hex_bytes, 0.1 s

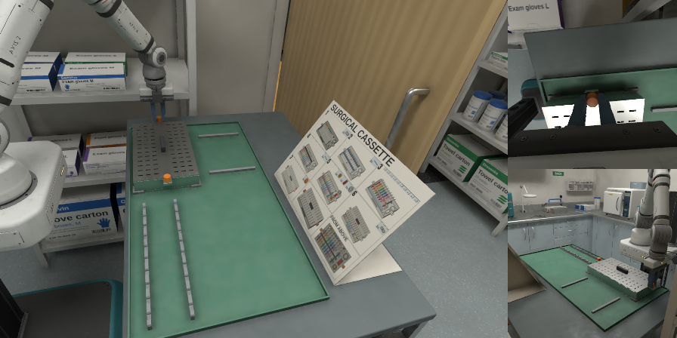R -291 574 1033, 0 100 1, 96 -1 29, 19. Base. Camera 640, 6 60 80, 100 -10 0

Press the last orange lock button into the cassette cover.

800800800800800800FFF800800800
